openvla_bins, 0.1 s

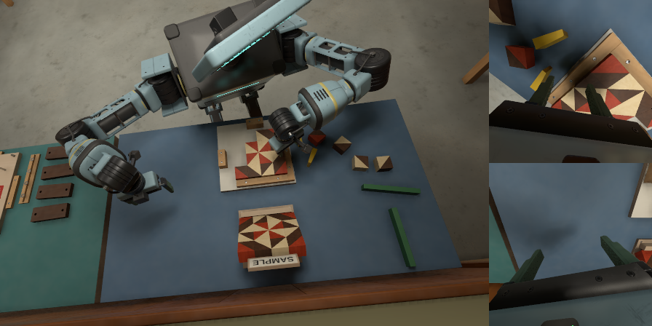R -295 104 819, 9 37 92, 94 -33 5, 110. L 161 -56 934, 23 28 93, -80 60 1, 61. Base. Camera 937, -9 -38 -92

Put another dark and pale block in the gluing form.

128 128 128 128 128 128 255 149 130 125 122 117 113 141 128 128 128
